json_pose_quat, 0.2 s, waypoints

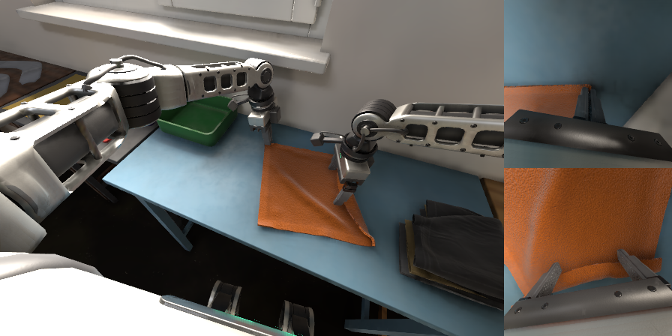R 454 -131 798, 0 0 -100, 99 11 0, 104. L 566 79 805, -3 -20 -98, 99 -15 0, 2. Base. Head 14 52. Camera 113 19 1232, 60 15 -78, 25 -97 0
{"right": {"position": [0.454, -0.131, 0.798], "rotation": [0.002, 0.666, 0.746, 0.000], "gripper": 0.104}, "left": {"position": [0.566, 0.079, 0.805], "rotation": [0.067, 0.755, 0.648, -0.077], "gripper": 0.002}, "base": [0.000, 0.000, 0.000], "head": [0.248, 0.900]}

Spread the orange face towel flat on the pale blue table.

{"right": {"position": [0.452, -0.147, 0.798]}, "left": {"rotation": [0.067, 0.756, 0.647, -0.076], "gripper": 0.003}}
